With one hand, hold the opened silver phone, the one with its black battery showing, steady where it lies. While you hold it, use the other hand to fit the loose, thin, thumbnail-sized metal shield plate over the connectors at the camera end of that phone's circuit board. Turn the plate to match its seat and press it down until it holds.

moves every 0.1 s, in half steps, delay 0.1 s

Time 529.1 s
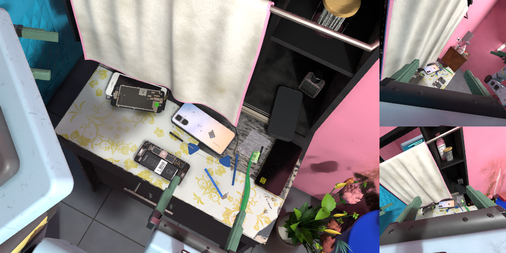C568 R521686296538528588589513457110e533737224 L443716377599513498503467406111e358779373

hold
R507508508500498500500 L504504497502502501500
R518522517502496501496 L510510493503504504500
R532540530503492504500 L518516489506508507500
R545556545503488504497 L527522484508510511496
R554566554503486504500 L532528479510512511500
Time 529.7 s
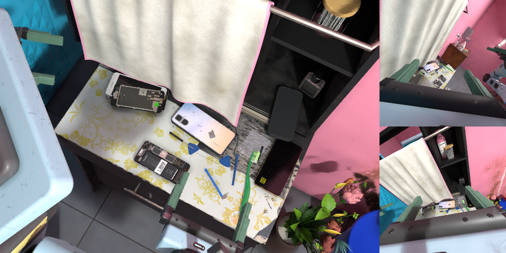C568 R526693301534528590591515461103e531745225 L446719375598517495500470405111e359778373

R558570556502486505496 L535534477511516514497
R555572557504488506500 L538536476511516514500
R554574559502490505495 L539536474513516515500
R549576560499494506500 L539536474513516515500
R541576563497500507492 L539538474512516517496
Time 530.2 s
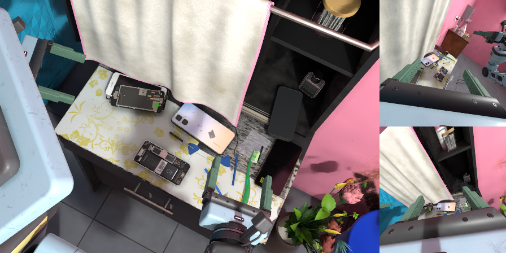C568 R541712317522528594594520472094e523764229 L456728369594531484490480403105e363776375

R528580568489508508500 L540538475512516517500
R515580571484516510493 L540538477512516517500
R504576568481522513500 L540540477512514517500
R493568563479526512493 L540542475513514515497
R484558554477528511500 L540540475513514515500
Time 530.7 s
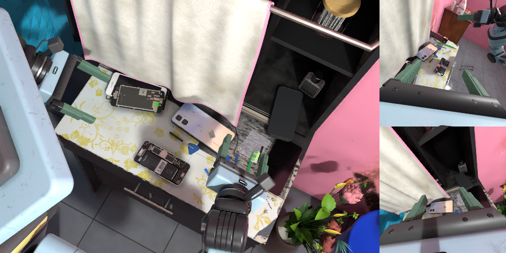C568 R546733335529542586587525458073e524764231 L468739362585547475478488403098e370771377

R479548545478528510500e538462555 L538540476510514516500
R477542540478528510494e530480578 L538540476512514517500
R474540541476528509500 L540540475513514515500
R473538538476530509493 L542542476513514515496
R469538538478530510500e505498608 L540544477512514517500
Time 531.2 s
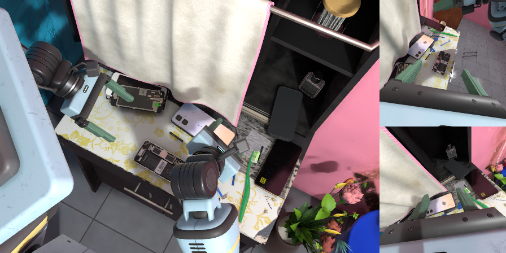C568 R541746347545562565570520432060e532756248 L479750355573561470466495406094e380766376

R469538538478528510494e503484598 L537546478512512517500
R471540535476528509500e501478593 L536548479513512515500
R472546536476528509494e495478586 L531552481511512514496
R477554536477528511500e490480579 L525554485509510513500
R486562529480526510495e493480558 L516554490507508510500
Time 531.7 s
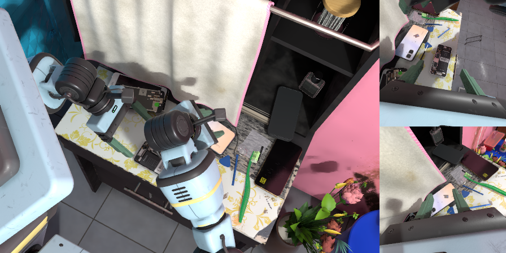C568 R533758358553577536547509412047e533753275 L489764349559574469455499410090e390761373

R501576521482522509500e500478533 L510552493506508507500
R513574515488516507500e505478513 L506544496505506504500
R517558506492510507500e506482501 L504532497503504504500
R513536501496504505500e504490495 L501520498503502504500
R504516500
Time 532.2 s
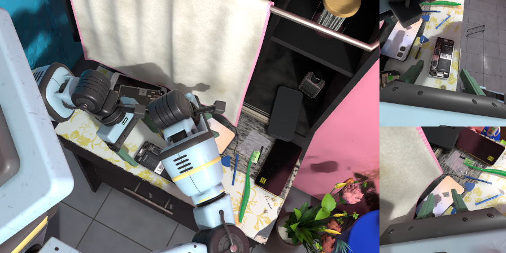C568 R535776362551585517531500405042e532748283 L491775348553579469450499413090e392762371

R500504500500500500497
R500500500500500500497
hold
hold
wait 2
R503514499500500500492e504494495 L502516501500500500495
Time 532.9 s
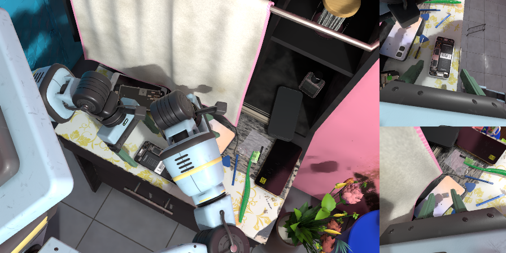C568 R535777362550585516531500405039e533747283 L491776348553579470450500413090e393762370

R508530497500502500500e506490492 L502532501
R511534496500504500495e504496491 L502540501500498500496
R508528497 L501538503500498500492
R503522499 L499532502
R500516500 L500526500500500500492
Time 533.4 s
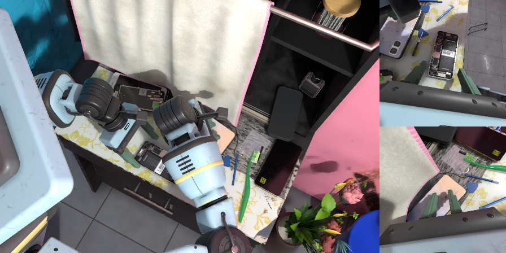C568 R537783361551585515529500404026e533747281 L492783348553579470451500413077e391765369

R500514500 L500514500
R500512500 L500504500500500500492
hold
hold
hold
L502502501500500500492
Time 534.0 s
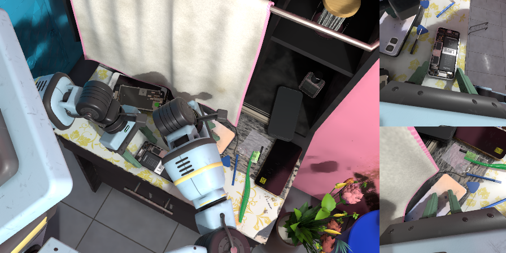C568 R537785361551584516529500404026e533748281 L491786348553579470451500413067e390767369

hold
hold
R500512500499500502500
R500512500501500503500
hold
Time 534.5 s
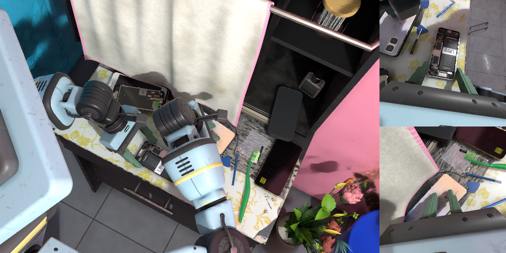C568 R537785361551584516529501404026e533748281 L491786348553579470451500413067e390767369

hold
R500508500
R500504500499500502497
R500502500
R500502500500500500497
hold
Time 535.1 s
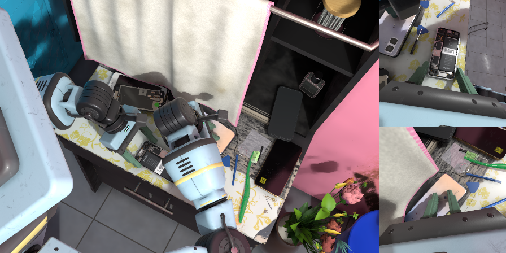C568 R537785361551585516529501404021e533748281 L491786348553579470451500413067e390767369

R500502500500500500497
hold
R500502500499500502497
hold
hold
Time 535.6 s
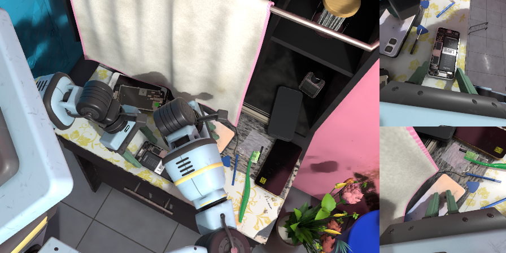C568 R537785361550585516529501404018e533748281 L491786348553579470451500413067e390767369

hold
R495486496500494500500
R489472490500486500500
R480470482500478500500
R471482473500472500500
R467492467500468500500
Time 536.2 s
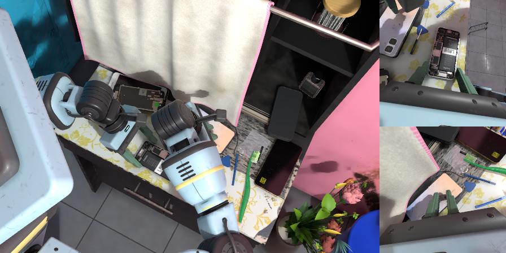C568 R535781360549585520536501407018e535746278 L491786348553579470451500413067e390767369

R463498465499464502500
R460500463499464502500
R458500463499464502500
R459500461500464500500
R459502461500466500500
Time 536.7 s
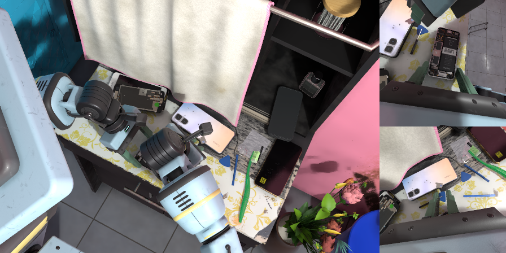C568 R525779351541585534563501423018e538743264 L491786348553579470451500413067e390767369

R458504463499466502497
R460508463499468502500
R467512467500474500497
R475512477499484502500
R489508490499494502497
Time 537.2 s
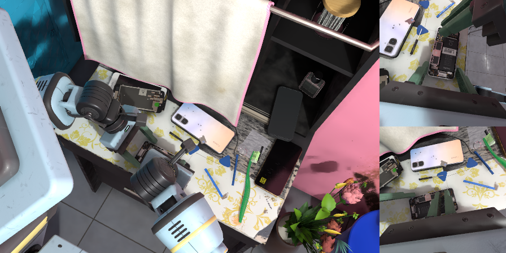C568 R513781340528585546585500448010e539739250 L491786348553579470451500413067e390767369

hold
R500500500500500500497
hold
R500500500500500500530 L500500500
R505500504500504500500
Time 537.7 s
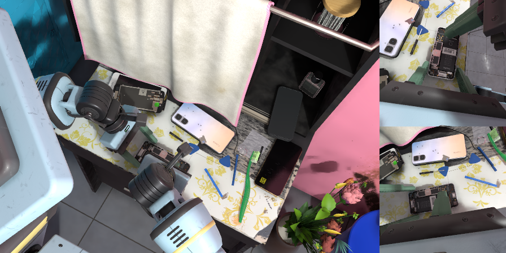C568 R511781338526585546587501450000e539739249 L491786348553579470451500413067e390767369

R509500509500508500525
R517500517500516500500
R526500525500526500500
R531498532500532500500
R532496535500534500500
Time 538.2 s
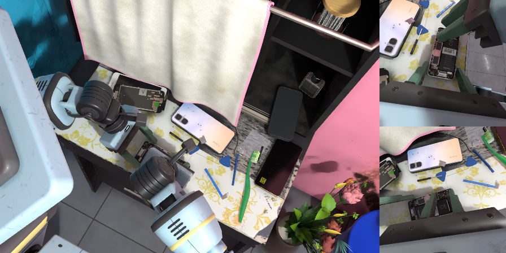C568 R515781342531585543580501440031e539741254 L491786348553579470451500413067e390767369

R535496534501536498500
R537498535501536498503
R535498534500536500500
R534496536501536498500
R531498532501532498500
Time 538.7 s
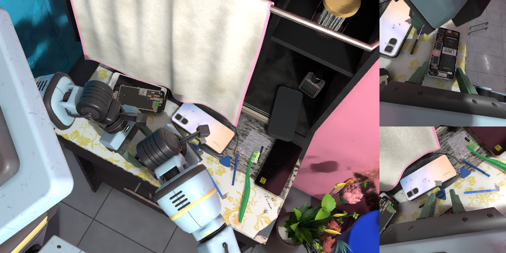C568 R524781350542585532559501419034e536747268 L491786348553579470451500413067e390767369

R527498528500528500500
R521498521500520500500e495494529
R512500512501512498500e500486518
R506498505501506498500
hold
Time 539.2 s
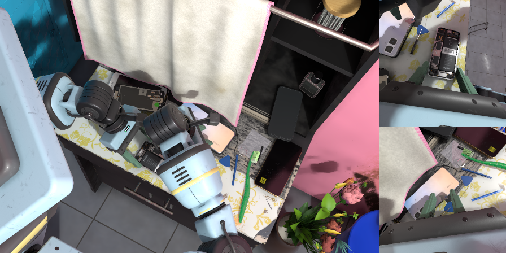C568 R531780357549585520537501407034e534747278 L491786348553579470451500413067e390767369

hold
hold
hold
R500512500502500501495
R498522499
R498520499
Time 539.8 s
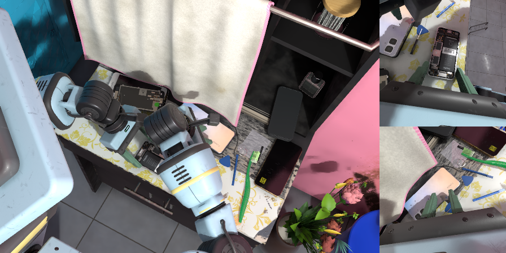C568 R531782358549585520535502406029e534747278 L491786348553579470451500413067e390767369

R498516499500500500497
R500512500
R500508500
R500504500
hold
hold
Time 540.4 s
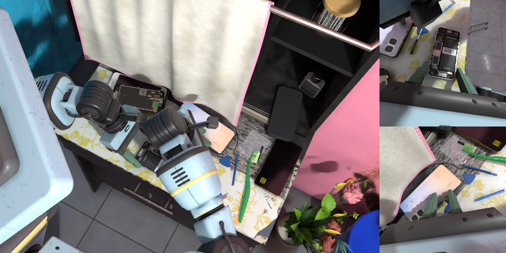C568 R531785358549585520535502406026e534748277 L491786348553579470451500413067e390767369

hold
R500502500497500501497
hold
R500502500500500500500
R500502500500500500497
R500502500500500500500
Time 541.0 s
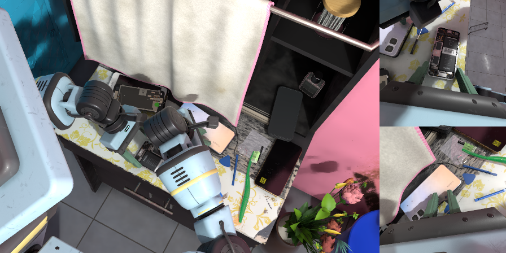C568 R531785358549585520535502406023e534748277 L491786348553579470451500413067e390767369

R500502500500500500497
hold
R500502500500500500497
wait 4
R497486496500494500500
R493472492500488500500
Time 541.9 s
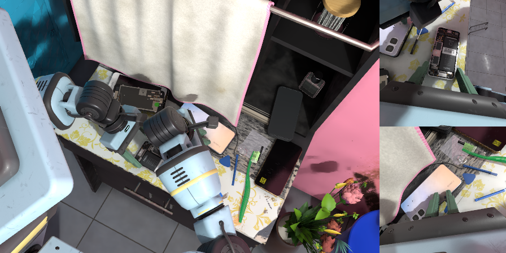C568 R531785358549585520535502406018e534748277 L491786348553579470451500413067e390767369

R487470485500480500500
R479480479499474502500
R473490472499470502500
R468498470500468500500
R467500467500468500500
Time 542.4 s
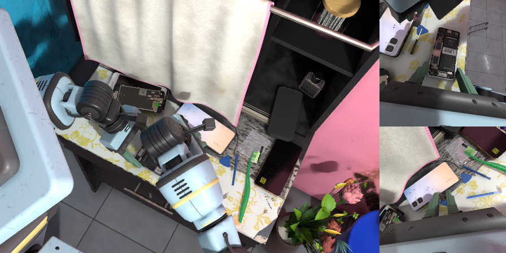C568 R526779353544585529553502415018e537745270 L491786348553579470451500413067e390767369

R467500467499468502500
R469500468499466502500
R469502468500466500500
R467506467500468500500
R468506470500470500500
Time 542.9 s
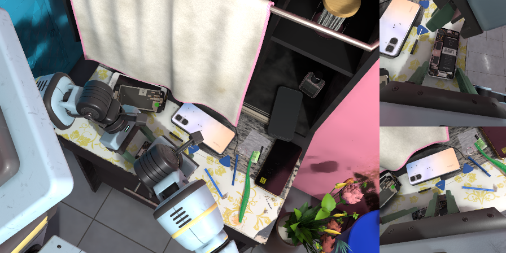C568 R518779344533585542577502436018e539741257 L491786348553579470451500413067e390767369

R473510472499478502500e502482463
R480512477499484502500e501484474
R490510489
hold
R500500500
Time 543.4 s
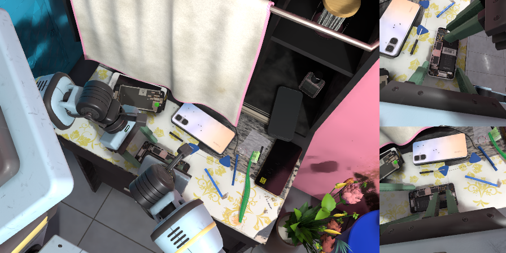C568 R511782338525585547587502451018e539738248 L491786348553579470451500413067e390767369

hold
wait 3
R507506512
R516514523
R515518525
R511516518
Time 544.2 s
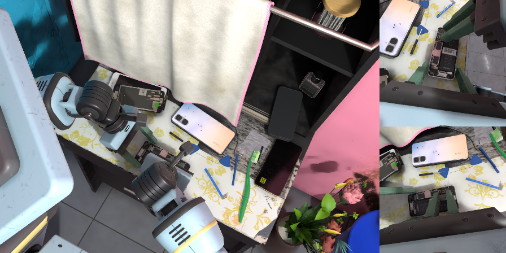C568 R513783341525585547587502451018e539739250 L491786348553579470451500413067e390767369

R507514510
R503512504
hold
hold
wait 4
R500500500500500500505
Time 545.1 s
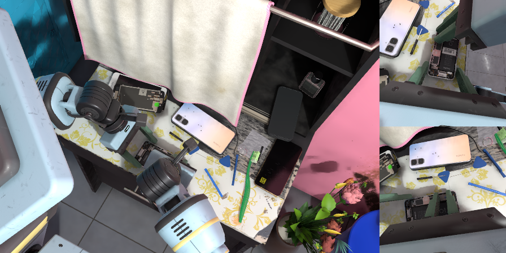C568 R515786343525585547587502451018e539741251 L491786348553579470451500413067e390767369

hold
hold
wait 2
R498496499
R498492499
R499492502
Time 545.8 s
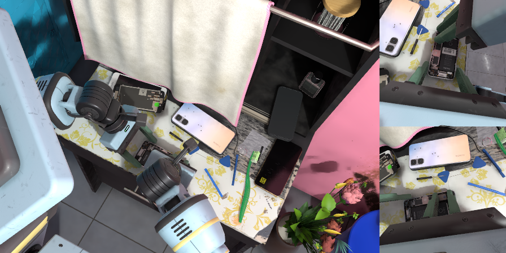C568 R515786343525585547587502451023e539740251 L491786348553579470451500413067e390767369

hold
hold
hold
R501500498500500500495
hold
R500500500500500500495
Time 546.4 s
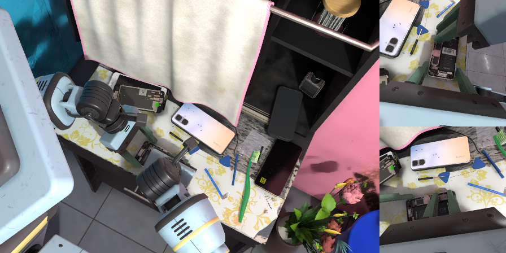C568 R515785343525585547587502451021e539740251 L491786348553579470451500413067e390767369

R500500500500500500495
R500500500500500500495
R500500500500500500496
R500500500500500500497
R500500500500500500497
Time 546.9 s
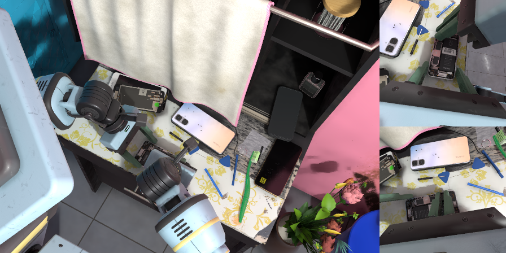C568 R515785343525585547587502451007e539740251 L491786348553579470451500413067e390767369

hold
hold
R499502502
R499504502
R499506502
R499508502
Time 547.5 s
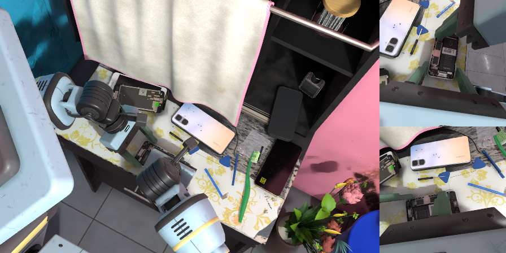C568 R515785343525585547587502451000e539740251 L491786348553579470451500413067e390767369

R500508500
R500508500
R500510500
hold
hold
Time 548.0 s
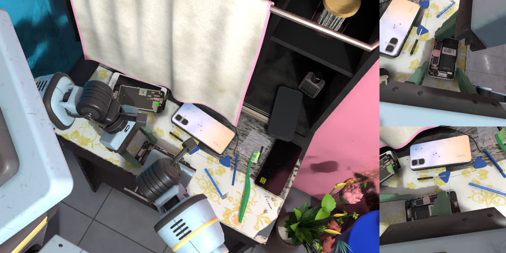C568 R514786344525584547587502451000e539741251 L491786348553579470451500413067e390767369

R500492500
R504474497497500501518 L500500500500500500518
R513450491500500500500
R523438480500500500540
R530432474500500500530 L500498500
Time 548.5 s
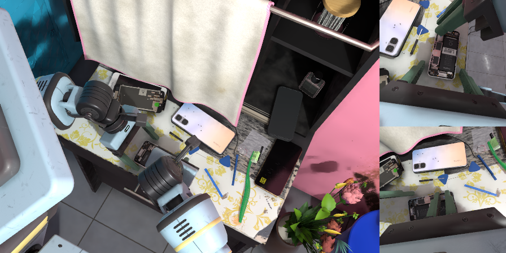C568 R516779342525585547587502451020e539738250 L491786348553579470451500413085e390767369

R535432472500500500535 L500496500
R535434472 L500484500
R532438473500500500515 L496470498500500500504
R525454481 L483452499
R517472488 L468442498500500500506
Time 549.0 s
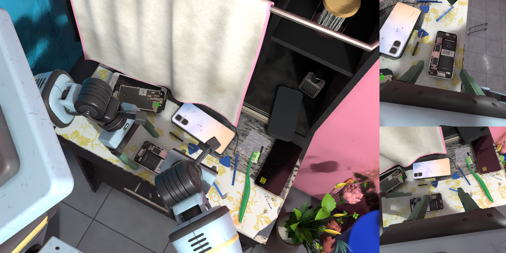C568 R525761334525585547587502451071e539727239 L491782348553579470451500413089e391765370

R507488494 L457434498
L452430495499500502504
R500498500 L453434496
L460442497
L470458497
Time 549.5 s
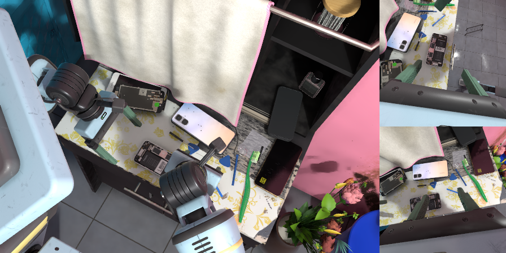C568 R526759333525585547587502451071e539725237 L480765347553579470451500413099e387761376

L483474499
L492488498
hold
hold
hold
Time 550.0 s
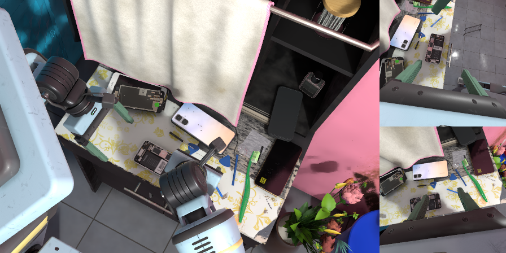C568 R526759333525585547587502451071e539725237 L475759347553580470451500413099e386759378

L500500500
hold
hold
hold
hold
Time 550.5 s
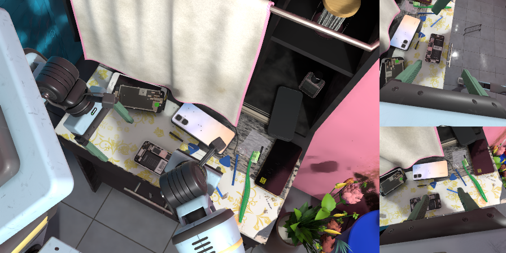C568 R526759333525585547587502451071e539725237 L475759347553580470451500413099e386759378

done
